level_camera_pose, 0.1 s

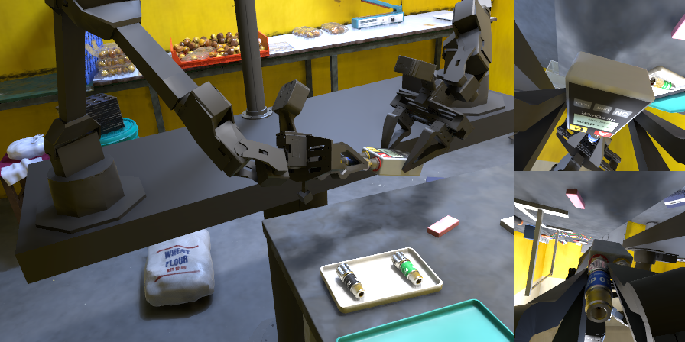R 124 310 618, 87 31 38, -48 39 78, 20. L 197 332 664, -68 67 -29, 40 0 -92, 54. Camera 1245, -5 45 89, 99 10 0
R531578404587531538452539578020 L549583416432567471540500408054

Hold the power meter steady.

R532578405587531538452539578015 L549583416432567471540500408044
